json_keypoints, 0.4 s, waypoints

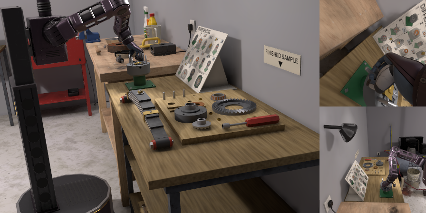R 468 -72 102, -25 -20 -95, 95 -22 -21, 0, tips 15 30 90, 16 47 92, 5 37 53, -8 36 47, -18 35 43. Base. Camera -208 -2004 514, 36 88 -31, 91 -40 -7
{"arm": {"points": [497.7, -48.5, 216.1, 458.2, -69.7, 104.3, 477.4, -74.1, 100.2], "thumb": [14.9, 29.7, 89.9], "index": [15.5, 47.5, 91.5], "middle": [5.4, 37.5, 53.2], "ring": [-8.4, 35.5, 47.2], "little": [-18.2, 34.6, 42.9]}, "base": [0.0, 0.0, 0.000]}

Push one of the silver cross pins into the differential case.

{"arm": {"points": [498.2, -48.9, 216.6, 454.8, -69.2, 105.7, 481.5, -75.2, 99.9], "thumb": [14.8, 24.4, 89.9], "index": [15.4, 52.7, 91.6], "middle": [5.4, 36.5, 54.4], "ring": [-8.5, 35.7, 46.9], "little": [-17.9, 34.7, 43.0]}, "base": [0.1, 0.2, 0.000]}
